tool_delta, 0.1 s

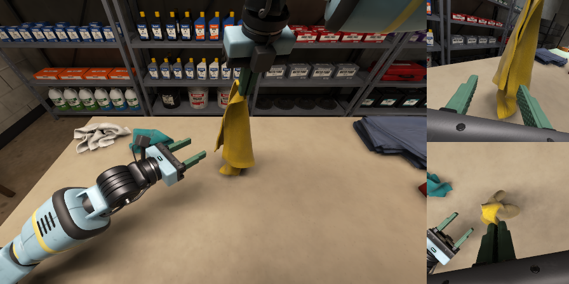R 71 184 347, -5 96 26, 98 0 17, 3. L -56 361 326, 74 13 66, 67 0 -74, 60. Base. Head 0 46. Camera 1339, 0 72 70, 100 0 0

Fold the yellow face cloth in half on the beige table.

R500500500500500500497 L500500500 B500500500
